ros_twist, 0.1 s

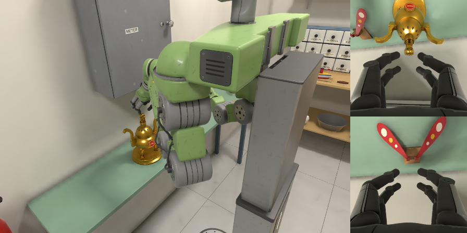R 526 -380 169, 42 -2 -91, 7 100 1, 38, tips 18 -27 146, 18 27 146, -18 27 146, -18 -26 147. L 507 -44 296, 50 -10 -86, 20 98 0, 37, tips 18 26 146, 18 -26 147, -18 -26 147, -18 26 146. Base. Camera -222 601 788, 55 -67 -50, -79 -62 -4

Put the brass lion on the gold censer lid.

right_twist: {linear: {x: 0.000, y: 0.000, z: 0.000}, angular: {x: 0.00, y: 0.00, z: 0.00}}
right_gripper: {position: 0.038}
right_thumb: {thumb_x: 0.000, thumb_y: 0.000, thumb_z: 0.000}
right_index: {index_x: 0.000, index_y: 0.000, index_z: 0.000}
right_middle: {middle_x: 0.000, middle_y: 0.000, middle_z: 0.000}
right_ring: {ring_x: 0.000, ring_y: 0.000, ring_z: 0.000}
left_twist: {linear: {x: -0.141, y: 0.029, z: 0.044}, angular: {x: 0.00, y: 0.00, z: 0.00}}
left_gripper: {position: 0.058}
left_thumb: {thumb_x: 0.000, thumb_y: 0.031, thumb_z: 0.000}
left_index: {index_x: 0.000, index_y: -0.030, index_z: 0.000}
left_middle: {middle_x: 0.000, middle_y: -0.031, middle_z: 0.000}
left_ring: {ring_x: 0.000, ring_y: 0.031, ring_z: 0.000}
cmd_vel: {linear: {x: 0.000, y: 0.000}, angular: {z: 0.00}}
